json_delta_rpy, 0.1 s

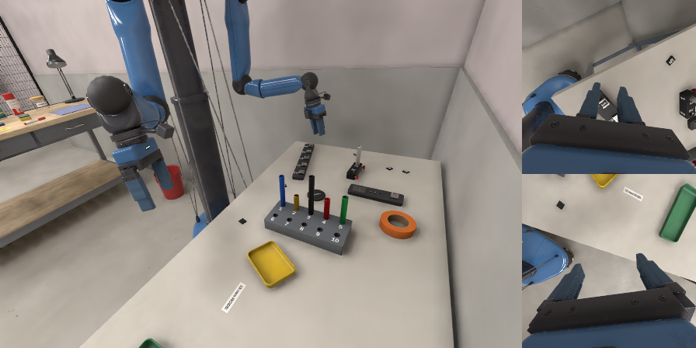R 489 -401 190, 25 2 -97, 73 -66 17, 94. L 382 351 73, 20 9 -98, 94 -29 16, 32. Base. Camera 994 -487 486, -67 53 -52, 66 75 -9

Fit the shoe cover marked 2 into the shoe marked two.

{"left": {"position": {"x": 8.6, "y": 14.2, "z": 1.5}, "rotation": {"roll": -1.9, "pitch": -1.3, "yaw": 9.4}}}
